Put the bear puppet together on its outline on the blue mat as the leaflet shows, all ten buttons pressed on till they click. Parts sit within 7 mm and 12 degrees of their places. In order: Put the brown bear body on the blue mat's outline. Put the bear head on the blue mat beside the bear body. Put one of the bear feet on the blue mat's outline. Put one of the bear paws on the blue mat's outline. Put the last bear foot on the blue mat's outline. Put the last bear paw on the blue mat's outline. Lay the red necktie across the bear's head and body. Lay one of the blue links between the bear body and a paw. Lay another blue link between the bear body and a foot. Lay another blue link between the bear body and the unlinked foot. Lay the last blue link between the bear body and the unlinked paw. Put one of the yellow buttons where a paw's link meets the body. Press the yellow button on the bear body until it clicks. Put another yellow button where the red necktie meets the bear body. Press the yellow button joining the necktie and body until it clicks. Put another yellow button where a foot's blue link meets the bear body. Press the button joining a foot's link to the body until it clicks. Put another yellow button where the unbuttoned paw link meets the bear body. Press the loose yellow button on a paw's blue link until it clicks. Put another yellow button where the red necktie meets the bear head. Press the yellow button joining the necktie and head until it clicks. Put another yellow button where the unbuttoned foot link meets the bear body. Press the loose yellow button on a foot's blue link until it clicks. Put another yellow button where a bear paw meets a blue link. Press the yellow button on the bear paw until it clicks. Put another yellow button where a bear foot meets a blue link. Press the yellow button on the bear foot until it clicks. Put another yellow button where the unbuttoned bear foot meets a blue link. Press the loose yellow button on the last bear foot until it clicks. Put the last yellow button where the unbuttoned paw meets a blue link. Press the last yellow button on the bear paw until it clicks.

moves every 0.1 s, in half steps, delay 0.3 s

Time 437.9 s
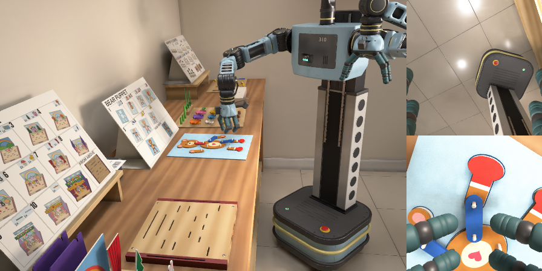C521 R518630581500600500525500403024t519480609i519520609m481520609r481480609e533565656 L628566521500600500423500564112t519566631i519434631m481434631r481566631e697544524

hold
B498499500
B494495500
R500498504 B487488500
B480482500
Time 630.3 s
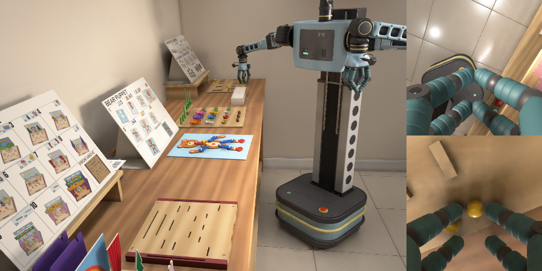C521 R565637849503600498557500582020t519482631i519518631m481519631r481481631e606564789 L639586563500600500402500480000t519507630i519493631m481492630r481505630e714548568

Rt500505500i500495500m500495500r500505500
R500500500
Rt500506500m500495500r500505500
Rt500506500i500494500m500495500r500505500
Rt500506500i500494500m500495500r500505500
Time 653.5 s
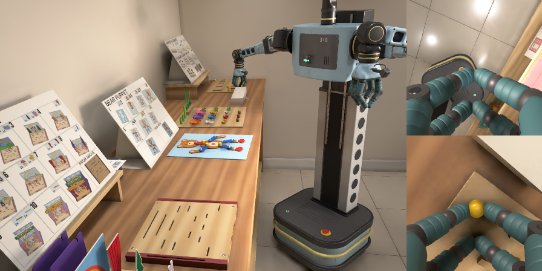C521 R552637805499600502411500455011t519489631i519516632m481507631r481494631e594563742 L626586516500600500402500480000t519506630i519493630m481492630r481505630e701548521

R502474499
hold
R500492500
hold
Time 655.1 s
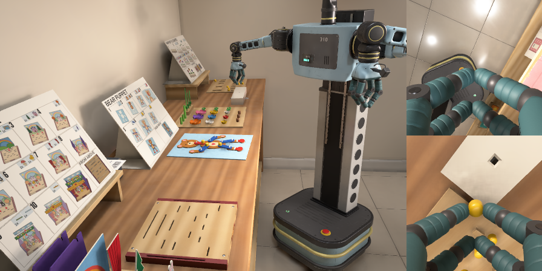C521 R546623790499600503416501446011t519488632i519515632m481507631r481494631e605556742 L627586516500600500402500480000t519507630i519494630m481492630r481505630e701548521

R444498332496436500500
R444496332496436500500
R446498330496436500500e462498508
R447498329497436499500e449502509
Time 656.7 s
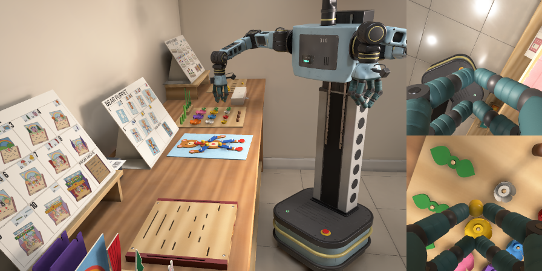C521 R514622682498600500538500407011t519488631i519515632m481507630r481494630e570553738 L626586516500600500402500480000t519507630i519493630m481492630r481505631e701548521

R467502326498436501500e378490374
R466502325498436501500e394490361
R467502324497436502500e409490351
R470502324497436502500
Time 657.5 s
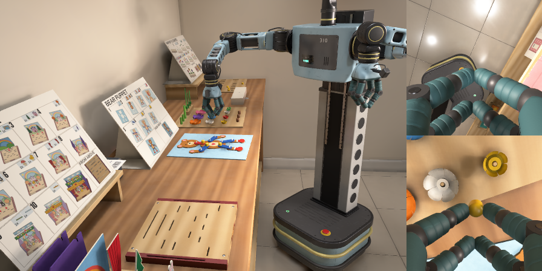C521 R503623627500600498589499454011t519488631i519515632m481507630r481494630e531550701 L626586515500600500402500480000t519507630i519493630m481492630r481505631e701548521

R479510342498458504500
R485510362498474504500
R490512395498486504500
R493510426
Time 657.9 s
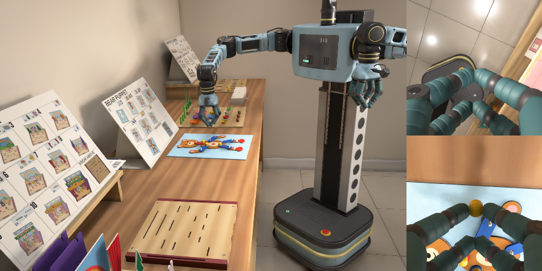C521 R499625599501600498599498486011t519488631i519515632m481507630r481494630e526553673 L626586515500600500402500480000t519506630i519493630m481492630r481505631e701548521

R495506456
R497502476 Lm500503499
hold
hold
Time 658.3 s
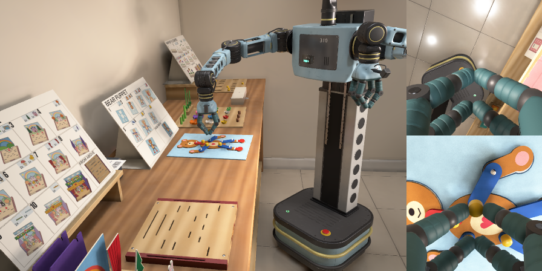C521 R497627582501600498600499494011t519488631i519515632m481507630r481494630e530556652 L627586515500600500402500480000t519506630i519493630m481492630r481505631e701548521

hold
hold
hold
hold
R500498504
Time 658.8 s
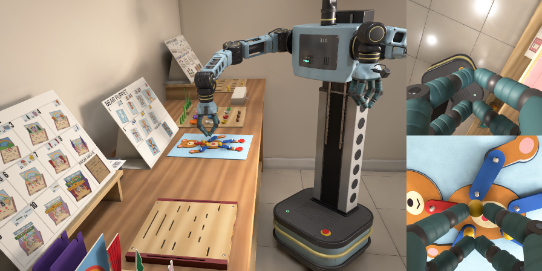C521 R497627580500600497600500495011t519488631i519515632m481507630r481494630e531557648 L626586515500600500402500480000t519506630i519493630m481492631r481505631e701548521

R500498507
hold
hold
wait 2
R501502502
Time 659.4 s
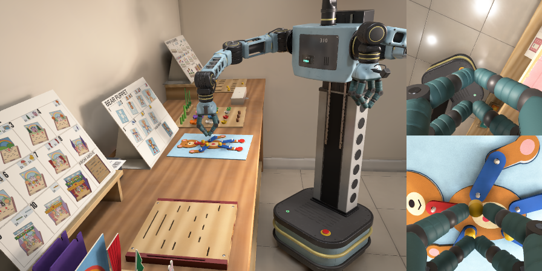C521 R497627580500600497600500494011t519488631i519515632m481507630r481494630e531557649 L626586515500600500402500480000t519506630i519493630m481492631r481505631e701548521

R504506502
R504510502
R504514502
R504514502
R505514504
R503514505
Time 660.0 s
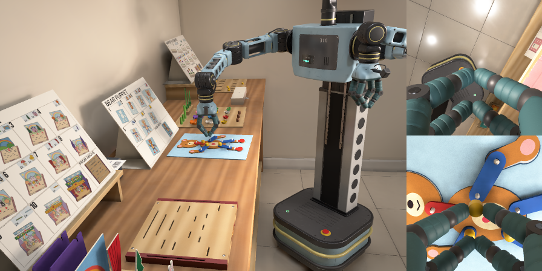C521 R497628580500600497600500495011t519488631i519515632m481507630r481494630e531557649 L626586515500600500402500480000t519506630i519493630m481492631r481505631e701548521

R503514505
R502514503 Li500504499
R501514502
R501514502
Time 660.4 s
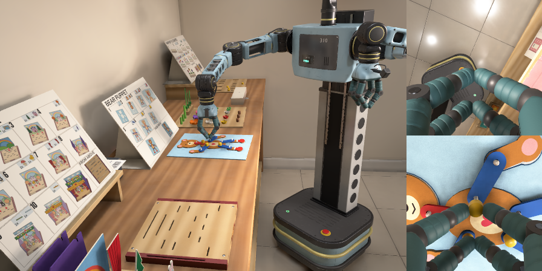C521 R497630580500600497600500495011t519488631i519515632m481507630r481494630e531558649 L626586515500600500402500480000t519506630i519493630m481492631r481505631e701548521

R501514502 Lm500504498r500496498
R502512503
R502510503
hold
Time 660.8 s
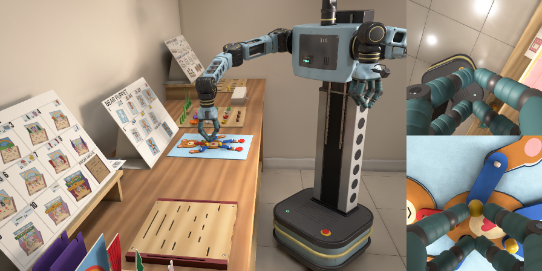C521 R497633580500600497600500495011t519488631i519515632m481507630r481494630e532559648 L626586515500600500402500480000t519507630i519493631m481492631r481505631e701548521

hold
R499500503
hold
hold
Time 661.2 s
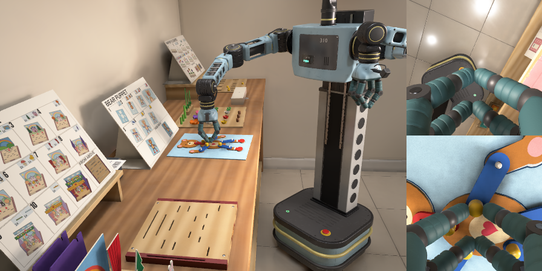C521 R497635580500600497600500495011t519488631i519515632m481507630r481494630e532560648 L626586515500600500402500480000t519507630i519494631m481492630r481505630e701548521

Lm500503499
hold
R502500503t500503499i500494498m500498499r500502499
Rt500501500i500498500m500499500r500501500
R503496505t500499500i500501500m500501500r500499500 Li500503498
R503492505t500497500i500504500m500503500r500497500
R500488504t500495500i500505500m500507500r500493500 Lr500497499
R500484504t500493499i500506499m500509500r500490500
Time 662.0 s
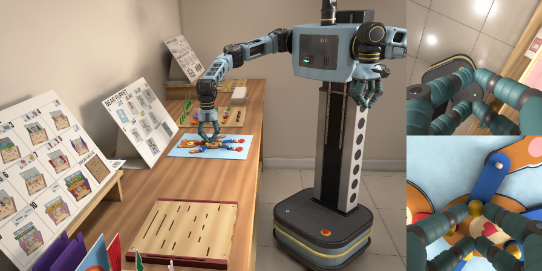C521 R497635580500600497600500495012t519488632i519516632m481507631r481493631e532560648 L626586515500600500402500480000t519507630i519494631m481492630r481505630e701548521

R502482503t500496499i500501499
R502486503i500498499
Rt500501500
hold
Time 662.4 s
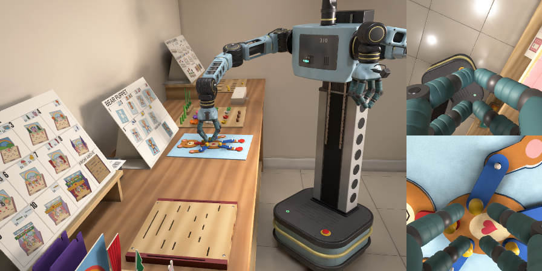C521 R497633581500600497600500494023t519482631i519521632m481514631r481486631e532560649 L626586515500600500402500480000t519506630i519493630m481492630r481505630e701548521

Rm500501500r500499500
R501498502
Rt500501500i500498500m500500501r500501500
R501496502t500505500i500495500m500496500r500504500
Ri500495500
Rt500505500i500495500m500495500r500504500
Rt500505500i500495500m500495500r500504500
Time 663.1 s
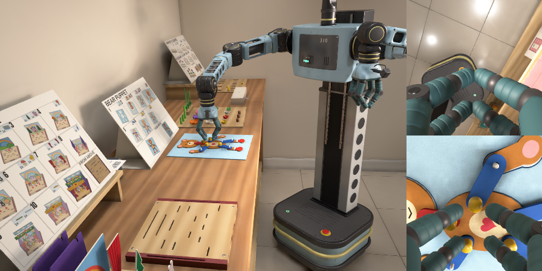C521 R498632581500600497600500495019t519482631i519518631m481518631r481482631e531559649 L626586515500600500402500480000t519506630i519493630m481492630r481505631e701548521

R501502502t500505500i500495500m500496500r500504500
R501506502t500505500i500495500m500495500r500504500
R501510502t500505500i500495500m500495500r500504500
R500514504t500505500i500495500m500495500r500504500
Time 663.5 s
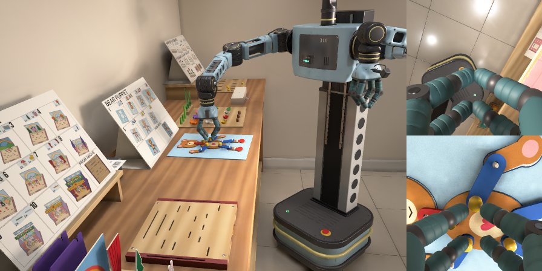C521 R498632581500600497600500495008t519488631i519513631m481513631r481487631e531559649 L626586515500600500402500480000t519506630i519493630m481492630r481505631e701548521

R500512504t500503500i500496500m500495500r500504500
R500512504i500499500r500504500
Rt500504498i500494497m500496498r500504498
Rt500507496i500489494m500491495r500509495
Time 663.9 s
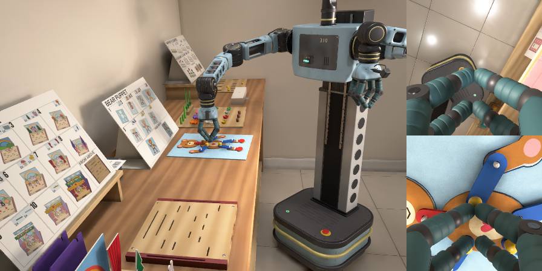C521 R498633580500600497600500495000t519494631i519508632m481507631r481491631e532559649 L627586515500600500402500480000t519506630i519493630m481492630r481505631e701548521

R500504504t500508496i500488494m500490494r500510495
R500496504t500509496i500486494m500489494r500510495 Lm500504499r500496499
R500492504i500485493m500489494r500511494 Li500504499
Rt500510496i500484493m500488494r500512494
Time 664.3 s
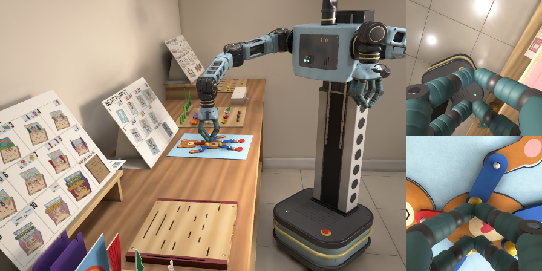C521 R498633580500600497600500495000t519494631i519508631m481506631r481493631e532560648 L627586515500600500402500480000t519506630i519493630m481492630r481505631e701548521

Rt500508496i500486494m500489495r500511495 Lr500496498
Rt500505498i500491496m500494497r500506497 Lm500504498
Ri500490496m500493497r500507497
R501498502t500506497i500489495m500491496r500508496
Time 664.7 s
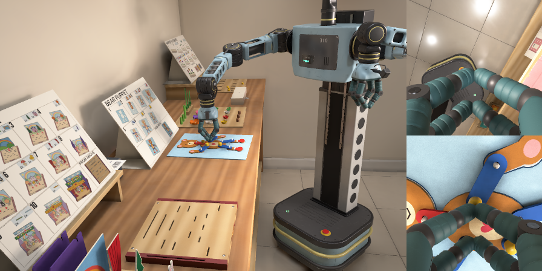C521 R498633581500600497600500495000t519496631i519507631m481505630r481494630e531559649 L626586515500600500402500480000t519507630i519493630m481492631r481505631e701548521

Rr500509496
R501496502t500501498i500495497m500497498r500503498
Rt500492500i500505499m500507500r500494500
R501492502t500487501i500511500m500513501r500489501
R501490502t500488501i500511501r500489501
R500488504 Lm500503498r500497498
R500490504i500504500m500504500
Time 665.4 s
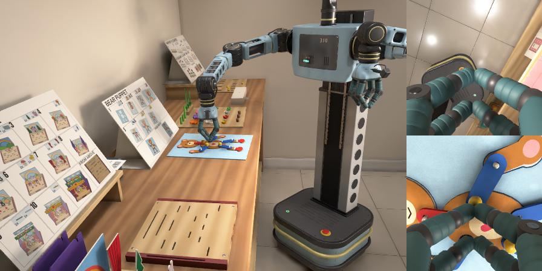C521 R498632581500600497600500495000t519493630i519507631m481506630r481492630e531559649 L626586515500600500402500480000t519507630i519493631m481492631r481505631e701548521

hold
Lm500503499
hold
R501498502
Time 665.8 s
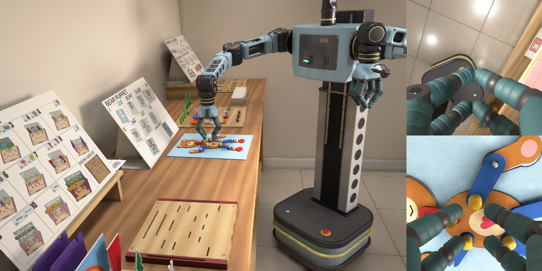C521 R498631581500600497600500495020t519481631i519517631m481518631r481482631e531558649 L626586515500600500402500480000t519507630i519493631m481492630r481505630e701548521

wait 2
B496497500
B487490500
B476480499
B466471499
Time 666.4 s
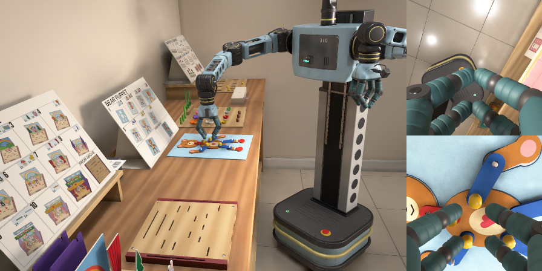C521 R498630580500600497600500495021t519481631i519518631m481518631r481481631e531558649 L626586515500600500402500480000t519507630i519493631m481492630r481505630e701548521

B458465499
B456464499
B458466499
Lm500504499 B464471499
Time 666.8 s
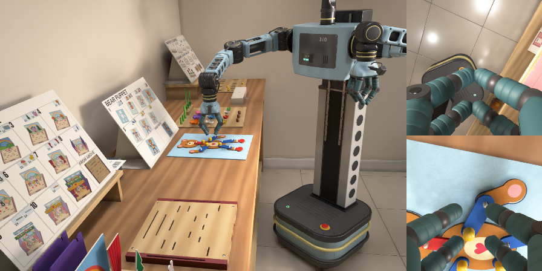C521 R501630595500600497600500494021t519481631i519518631m481518631r481481631e534558662 L630586529500600500402500480000t519507630i519494631m481492630r481505630e704548532

B474478499
B486488499
Li500503499
hold
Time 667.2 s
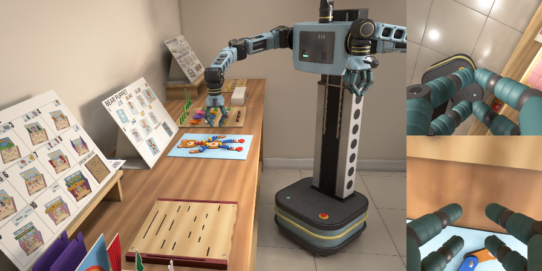C521 R507630617500600497600500494021t519481631i519518631m481518631r481481631e540558683 L635586551500600500402500480000t519507630i519494631m481492630r481505630e709548554

hold
hold
Li500503498
hold
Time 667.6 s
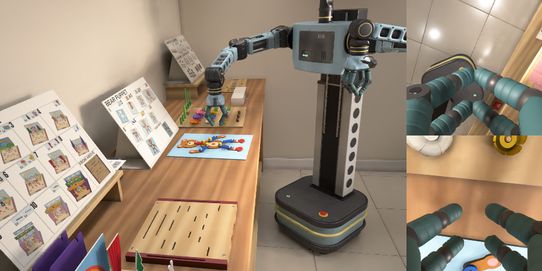C521 R507631619500600497600500494021t519481631i519518631m481518631r481481631e541558688 L635586553500600501402500480000t519507630i519493631m481492630r481505630e710548558

hold
hold
hold
hold
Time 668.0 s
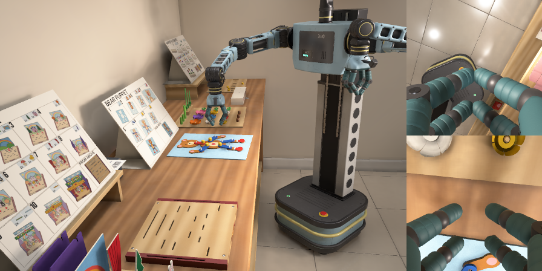C521 R507630619500600497600500494021t519481631i519518631m481518631r481481631e541558688 L636586553500600500402500480000t519506630i519493630m481492630r481505630e710548558

hold
R503488508
R503478515
R506468539
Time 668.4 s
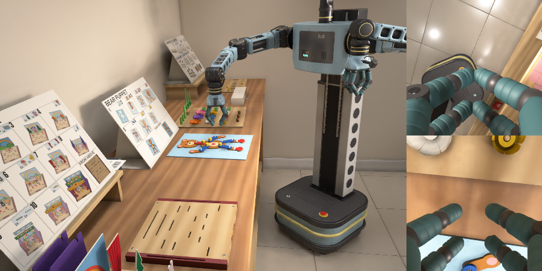C521 R507630619500600497600500494021t519481631i519518631m481518631r481481631e541558688 L636586553500600500402500480000t519506630i519493630m481492630r481505630e710548558

R508466568
R512474611
R518484646
R522494671 Li500504499
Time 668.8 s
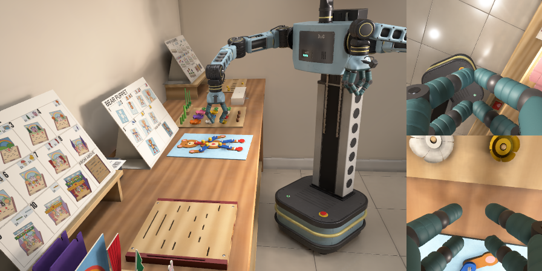C521 R508627622499600497600500494021t519481631i519518631m481518631r481481631e540556691 L636586553500600500402500480000t519506630i519493630m481492630r481505630e710548558

R528498680501502497500
R530500683
R531498682
R534498683
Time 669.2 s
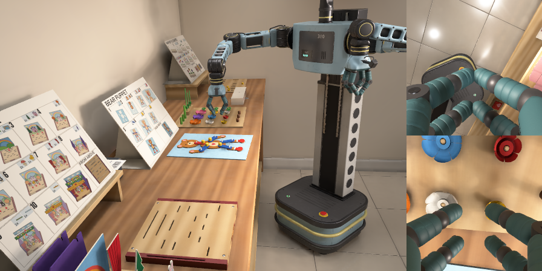C521 R510624644499600496600501494021t519481631i519518631m481518631r481481631e536553713 L636586553500600500402500480000t519506630i519493630m481492630r481505630e710548558

R536498681
R538500680
R539500682502502499500
R540500681
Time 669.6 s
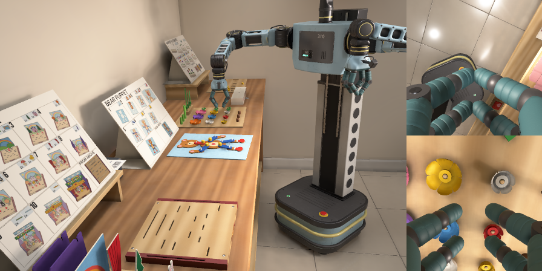C521 R514624673499600496600501493021t519481631i519518631m481518631r481481631e542552741 L636586553500600500402500480000t519507630i519493631m481492630r481505630e710548558

R542500680 Lm500503499
R544500679e642502587
R546500679e645506571
R548500678503502498500e646504556
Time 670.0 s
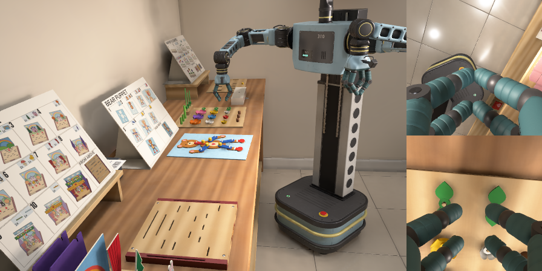C521 R520624702499600496600501492021t519481631i519518631m481518631r481481631e559552764 L636586553500600500402500480000t519507630i519493631m481492630r481505630e710548558

R551500679e643496541
R553500678e636494527
R553500678502502499500e624490515
R555500678e615494505
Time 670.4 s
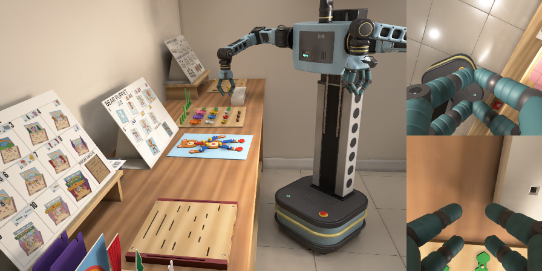C521 R526624730499600496600501492021t519481631i519518631m481518631r481481631e583552778 L636586553500600500402500480000t519507630i519493631m481492631r481505630e710548558

R555498678e600490500
R559498676e584494494
R559500676e568496492
R563502676502502499500e552498493
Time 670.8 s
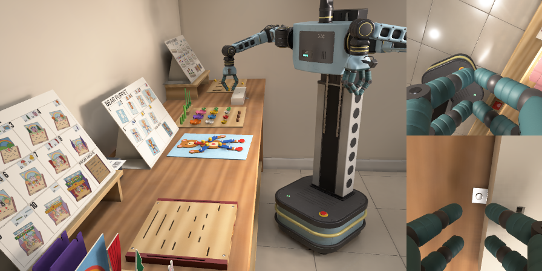C521 R534624759499600496600500491021t519481631i519518631m481518631r481481631e604551781 L636586554500600500402500480000t519507630i519493631m481492631r481505630e710548558

R563504676e536500493
R565508675e523508495
R565514672e506514498
R567518671e491520501
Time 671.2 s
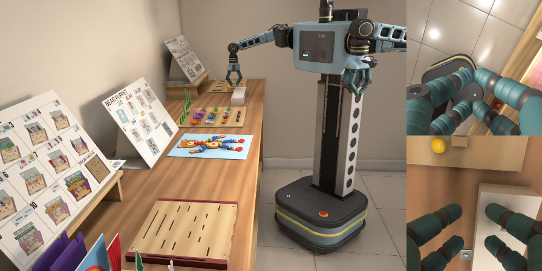C521 R543624787500600496600500490021t519481631i519518631m481518631r481481631e616551780 L636586554500600500402500480000t519507630i519493631m481492631r481505630e710548558

R569520667503502501500e476520503
R564520651e466522503
R558520631e454526506
R545518599504500500500
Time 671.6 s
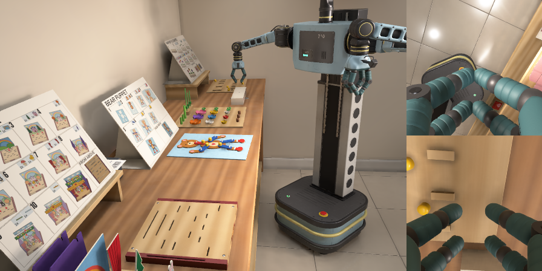C521 R553626814500600495599500490021t519481631i519518631m481518631r481481631e618553780 L636586554500600500402500480000t519507630i519493631m481492631r481505630e710548558

R531514570
R518508543
R511504524
Li500503499
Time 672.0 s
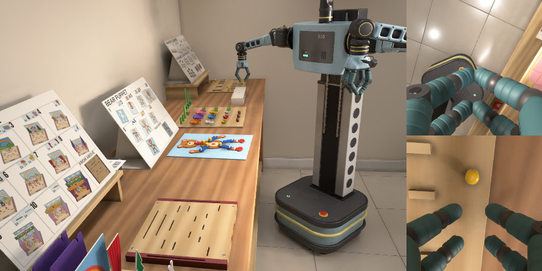C521 R562630834499600495599500489021t519481631i519518631m481518631r481481631e611557781 L636586554500600500402500480000t519507630i519493631m481492631r481505630e710549558

R503500505
hold
Li500503498
hold
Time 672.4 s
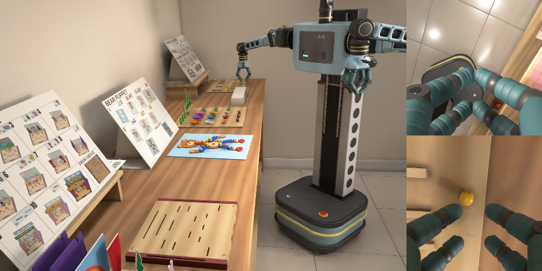C521 R563631838499600496599500489021t519481631i519518631m481518631r481481631e608558781 L636586554500600500402500480000t519507630i519493631m481492631r481505630e710549558

hold
hold
hold
R501500497
hold
hold
R501498497
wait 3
R498504501500490500500
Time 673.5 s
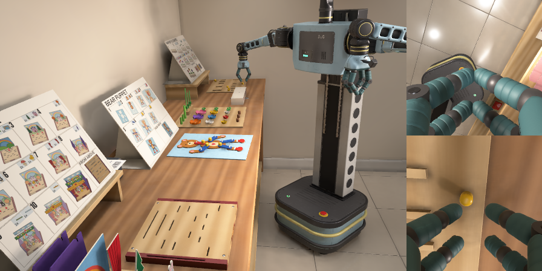C521 R563631838500600497599500489021t519481631i519518631m481518631r481481631e608558781 L636586554500600500402500480000t519506630i519493630m481492631r481505630e710549558

R497508502500480500500
R492514503500472500500
R492518503500474500500 Li500504499
R494524502500480500500
R497526499
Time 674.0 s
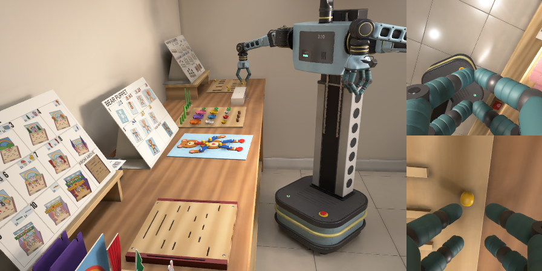C521 R563631839500600497600500493021t519481631i519518631m481518631r481481631e607559781 L636586554500600500402500480000t519506630i519493630m481492631r481505630e710549558

R499522498503494501500
R500518500
hold
R502504499500500500500
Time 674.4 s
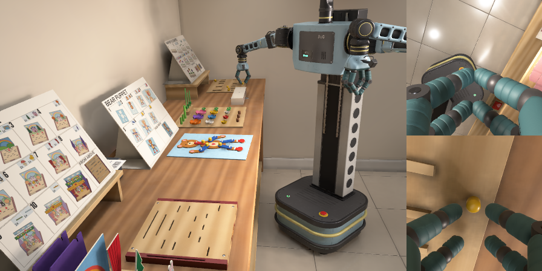C521 R562635839500600496600500506021t519481631i519518631m481518631r481481631e604561780 L636586554500600500402500480000t519507630i519493630m481492631r481505630e710549558

hold
hold
R500502500t500505500i500496500m500495500r500505500
R501500502
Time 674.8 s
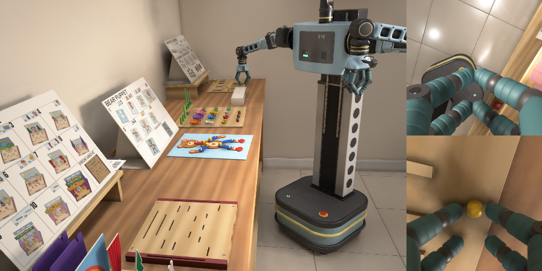C521 R562637839500600497600500507021t519481631i519518631m481518631r481481631e604562780 L636586554500600500402500480000t519507630i519493630m481492631r481505630e710549558

Rt500505500i500495500m500495500r500505500
R503502501t500506500i500495500m500495500r500505500
Rt500506500i500495500m500495500r500505500
Rt500501499i500501500m500495500r500505500
Rt500501499i500501500m500495500r500505500
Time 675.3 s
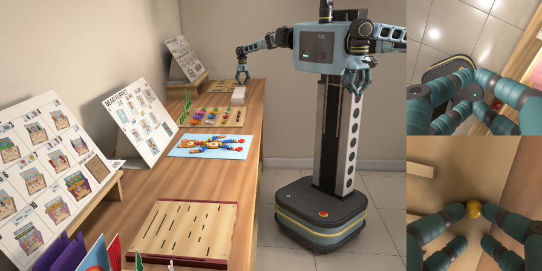C521 R562637839500600497600500507014t519484631i519514631m481514631r481486631e604562780 L636586554500600500402500480000t519507630i519493630m481492631r481505630e710549558

Rm500495500r500505500
Rm500495500r500505500
Rt500504498i500494498m500496498r500504498
R503498501t500505498i500493498m500496497r500504497
